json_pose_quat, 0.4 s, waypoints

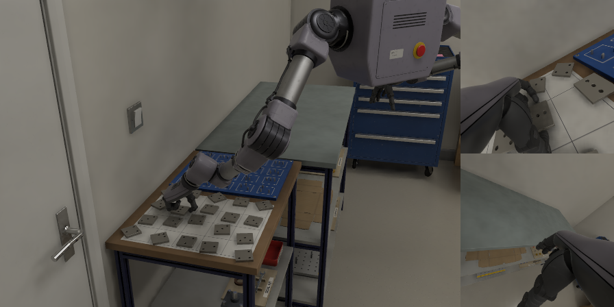R 363 -402 196, 0 0 -100, 100 0 0, 96, tips 15 -12 123, 26 105 124, 5 106 125, -16 106 122, -40 102 103. L 278 572 5, 10 -12 -99, -67 -74 2, 37, tips 15 -11 114, 24 -81 116, 5 -43 74, -11 -40 66, -27 -38 59. Base. Camera -1032 1054 809, 82 -42 -40, -47 -88 -2
{"right": {"position": [0.363, -0.402, 0.196], "rotation": [0.000, -0.707, -0.707, 0.000], "gripper": 0.096, "thumb": [0.015, -0.012, 0.123], "index": [0.026, 0.105, 0.124], "middle": [0.005, 0.106, 0.125], "ring": [-0.016, 0.106, 0.122], "little": [-0.040, 0.102, 0.103]}, "left": {"position": [0.278, 0.572, 0.005], "rotation": [0.038, 0.930, -0.359, 0.069], "gripper": 0.037, "thumb": [0.015, -0.011, 0.114], "index": [0.024, -0.081, 0.116], "middle": [0.005, -0.043, 0.074], "ring": [-0.011, -0.040, 0.066], "little": [-0.027, -0.038, 0.059]}, "base": [0.000, 0.000, 0.000]}

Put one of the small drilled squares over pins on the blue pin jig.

{"left": {"position": [0.277, 0.571, -0.001], "rotation": [0.038, 0.930, -0.359, 0.068], "gripper": 0.033, "thumb": [0.015, -0.014, 0.110], "index": [0.024, -0.079, 0.112], "little": [-0.027, -0.038, 0.060]}}
